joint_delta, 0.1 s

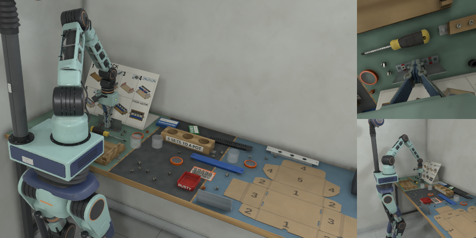R joints -34 47 -23 107 32 32 -10, 481 132 26, 1 0 -100, -1 100 0, 0. Torso joints 426. Base. Camera -979 -825 962, 83 32 -45, 40 -91 9

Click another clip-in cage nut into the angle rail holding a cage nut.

R507522509489505494497501 T498 B500500500
